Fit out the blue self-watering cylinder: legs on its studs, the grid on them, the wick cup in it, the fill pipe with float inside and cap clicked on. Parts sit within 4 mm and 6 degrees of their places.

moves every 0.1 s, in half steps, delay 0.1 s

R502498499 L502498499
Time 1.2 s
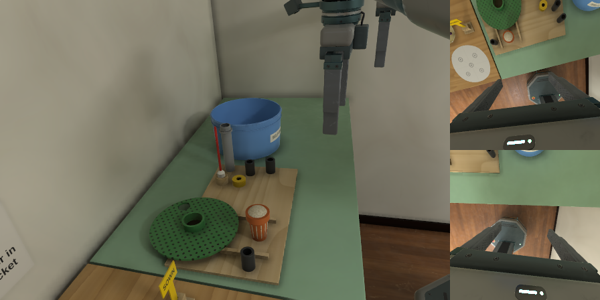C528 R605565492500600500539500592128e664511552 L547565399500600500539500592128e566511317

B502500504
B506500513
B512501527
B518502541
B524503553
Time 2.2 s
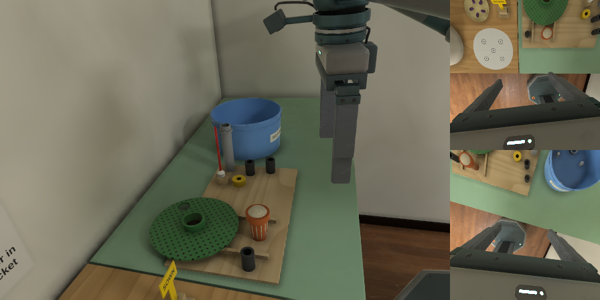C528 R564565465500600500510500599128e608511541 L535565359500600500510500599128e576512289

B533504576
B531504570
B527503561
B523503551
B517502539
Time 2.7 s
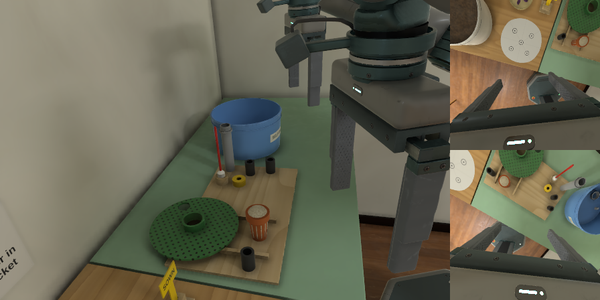C528 R537565432501600500485500599128e559511517 L535565323500600501485499599128e593511265

B511501526
B505500512
hold
hold
hold
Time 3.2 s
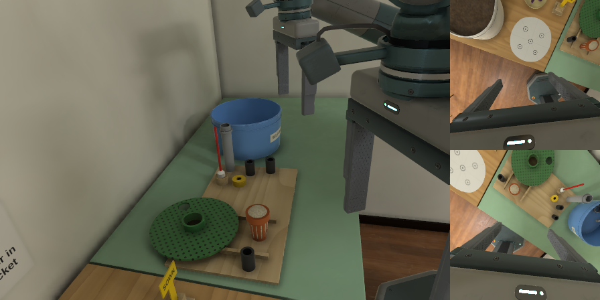C528 R532565424500600500479500598128e545510506 L537565314500600500479500598128e599511258

R500500500 L500500500
hold
hold
hold
R491518484500502500500
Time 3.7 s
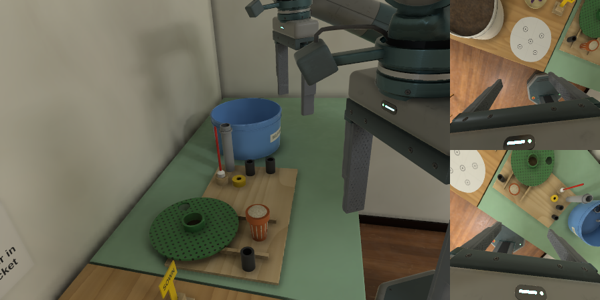C528 R531565424500600500479500598128e545511506 L536565314500600500479500598128e599512258

R476542465500506500500
R461570442500508500500
R450588425500512500460
R443594415500514500460e450536418
R438594409498514501460
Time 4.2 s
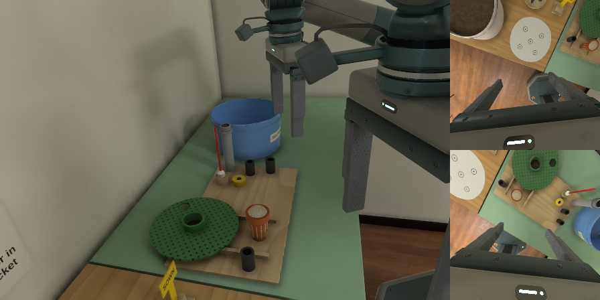C528 R525576415501600500484500599101e540515500 L536565314500600500479500598128e599511258

R436590406500514503464
R434588404500514503500
R433586402500514503500
R433588402498514501500
R436592406497514502500
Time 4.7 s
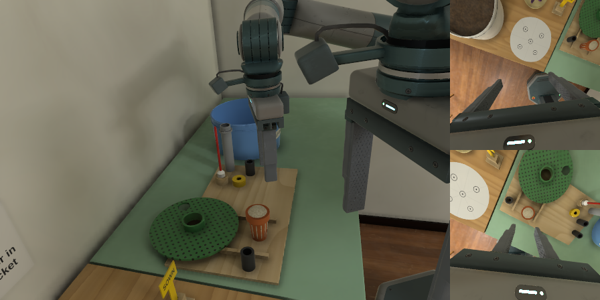C528 R511594396501600501494499600052e530522481 L536565314500600500479500598128e599511258

R441600412497514502500
R449608426498514504500e479564413
R458612439500514503500e483568422
R470598457e489556443
R481576472
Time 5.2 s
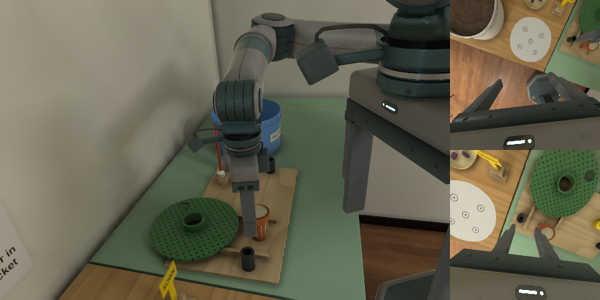C528 R500615380501600501503499600052e525535462 L536565314500600500479500598128e599511258

R489544486
R496522495
hold
R500502500498502501500
hold
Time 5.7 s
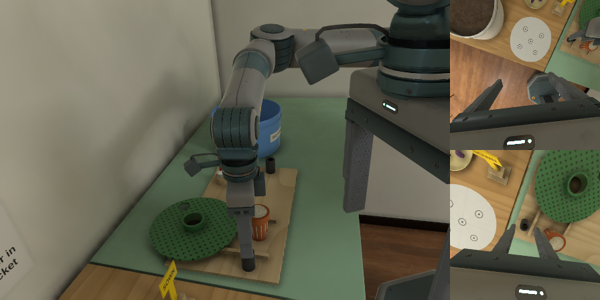C528 R498623377500600501505499600052e524540457 L536565314500600500479500598128e599511258

R501498502
hold
hold
R501524502
R500548500
R500568500
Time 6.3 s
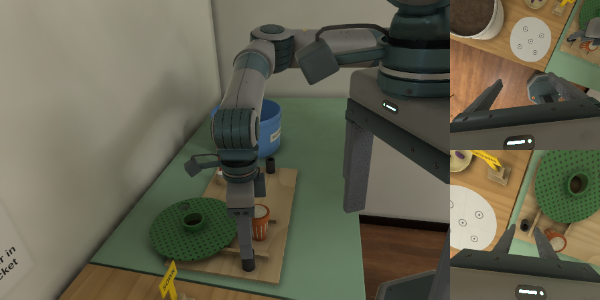C528 R498624377500600500506500600052e524541457 L536565314500600500479500598128e599511258

R500564500
R501546502
hold
hold
R502500503500500500460
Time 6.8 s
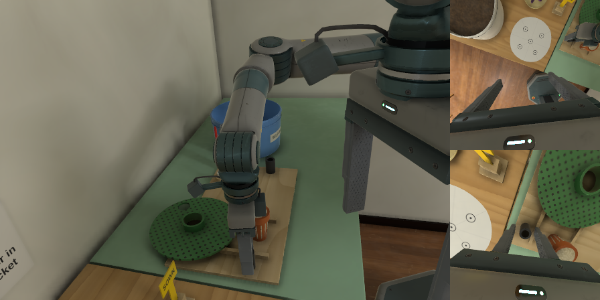C528 R498634377500600500505500600052e523547456 L536565314500600500479500598128e599511258

R501498502500500500460
R501498502500500500465
hold
R502494503
R502470503
R503438508
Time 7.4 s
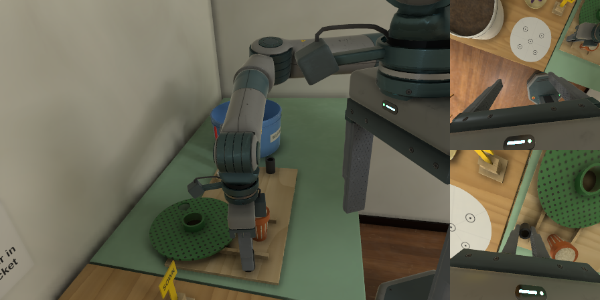C528 R498635377500600500505500600028e523548456 L536565314500600500479500598128e599511258

R503404520500502500500
R506382538500504500500
R511380564
R515390586500504500500e517434588
R520408608500504500500e522444604
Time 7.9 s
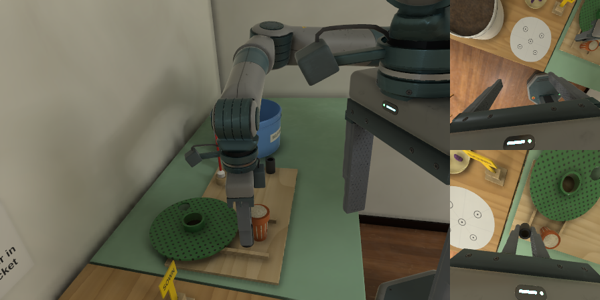C528 R499618382500600500507500600028e524538462 L536565314500600500479500598128e599511258

R523424623500506497500e527456618
R525440635500506497500e532470624
R525452639 L501498502
R525462642502504499500
R528468642502504499500
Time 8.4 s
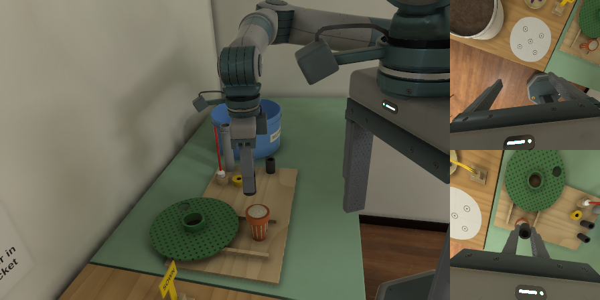C528 R503603405500600499510501599028e530529486 L536565314500600500479500598128e599512258

R529472644502506499500
R530476645e562500624
R530480645502506499500e568506622
R530482645e573508615
R529486644502504499500e578516612
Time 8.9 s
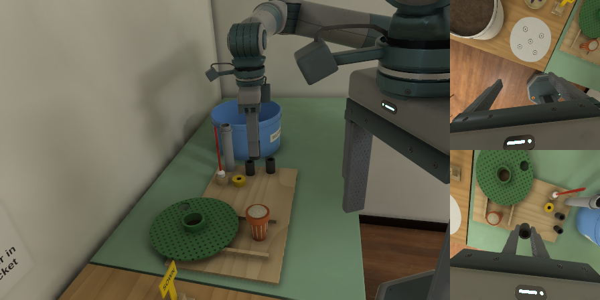C528 R508597433500600499513501599028e542528512 L536565314500600500479500598128e599511258

R529486644502504499500e582522608
R531488643502506499500e586526603
R529490644e590530598
R531492643502506499500e592534591
R529494644e594536584
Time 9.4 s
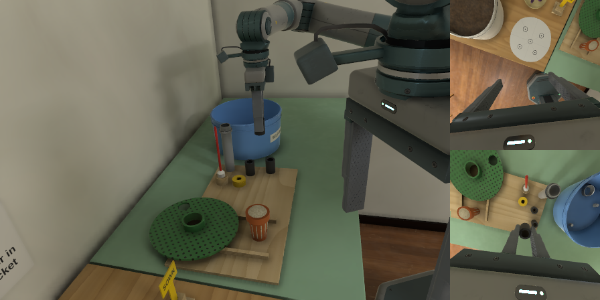C528 R513595459500600499516501599028e559532535 L536565314500600500479500598128e599512258

R531494643502504499500e597536577
R531496643503504500500
R531500643503506500500
R531502643
R530504638500506500500
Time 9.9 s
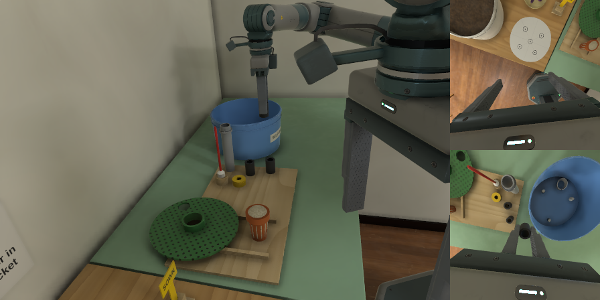C528 R520594491500600500519500598028e579540550 L536565314500600500479500598128e599512258

R528508632
R524508605
R516508573503502500500
R512504542
R506502521
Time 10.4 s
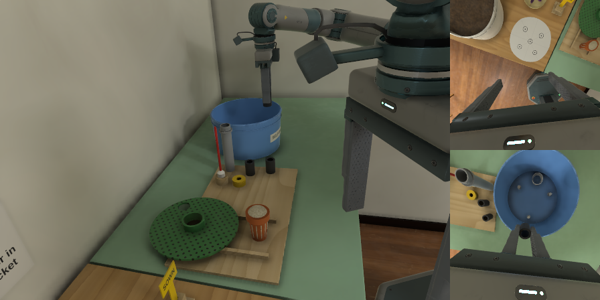C528 R525596515500600499522501598028e596548558 L536565314500600500479500598128e599512258

hold
R502498503
hold
hold
hold
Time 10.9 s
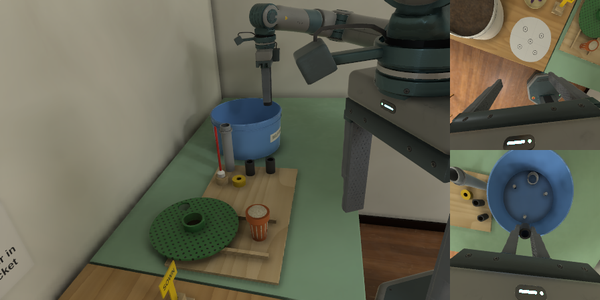C528 R525597518500600500522500597028e597549559 L536565314500600500479500598128e599512258

hold
hold
R503496498
R505494496
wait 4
R499524498
R498552497
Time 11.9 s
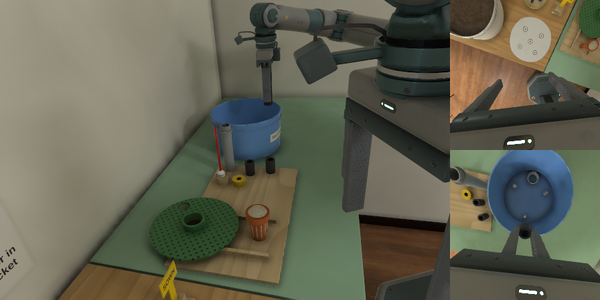C528 R526596518500600500522500597028e597549559 L536565314500600500479500598128e599512258

R498588497
R499610498
R502624499
R503626498
R503612498
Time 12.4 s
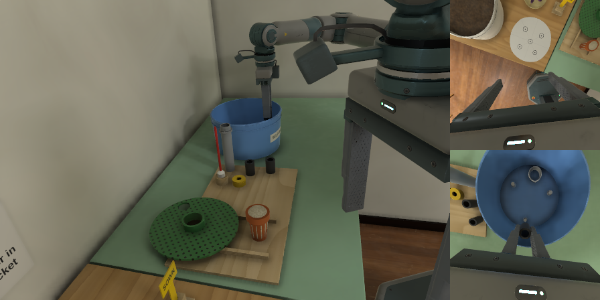C528 R525610518501600500522500597028e598551559 L536565314500600500479500598128e599512258

R503592500
R502568499
R502550499
R503540498
R504534499
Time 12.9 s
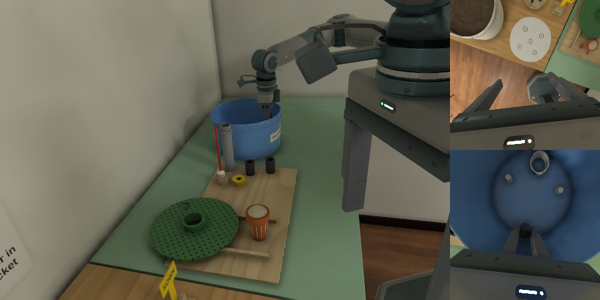C528 R525631517500600500522500597028e598553559 L536565314500600500479500598128e599512258

R503524498
R502512499
hold
hold
hold
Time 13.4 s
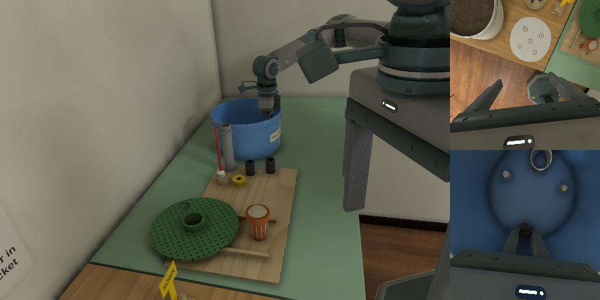C528 R525636518500600500523500597028e598553559 L536565314500600500479500598128e599512258

R500498500
hold
hold
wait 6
R502498499500500500518
hold
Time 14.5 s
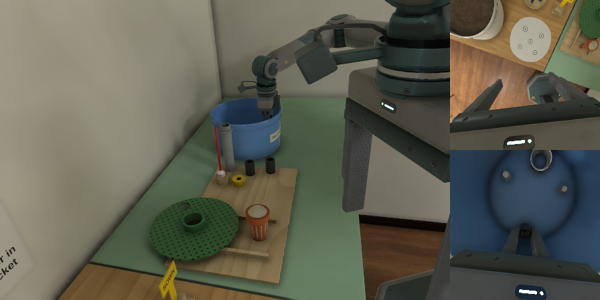C528 R525636518500600500522500597028e598553559 L536565314500600500479500598128e599512258

hold
hold
R502494499
R503470498
R503440498
R503402498
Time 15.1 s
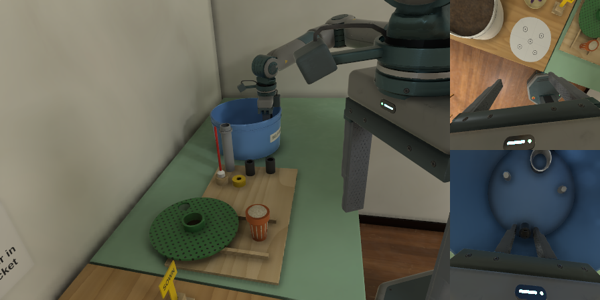C528 R525634518500600500522500597046e598553559 L536565314500600500479500598128e599512258

R502376496500502500500
R496360488500508500500
R488360474500516500500
R476376445500522500500
R463396415502524499506
